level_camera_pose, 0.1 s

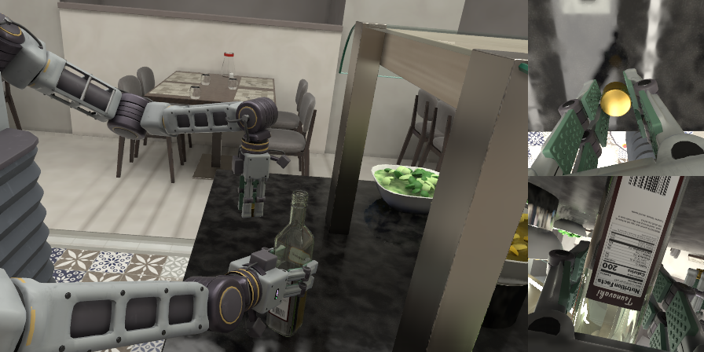R 87 452 640, 57 26 78, -81 0 59, 61. L 4 469 908, 0 100 0, 28 -1 -96, 29. Camera 1451, 3 39 92, 100 -8 0
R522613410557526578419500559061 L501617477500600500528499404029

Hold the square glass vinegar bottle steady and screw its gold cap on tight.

R522613410557525578419500559051 L502604476500600500542500409020
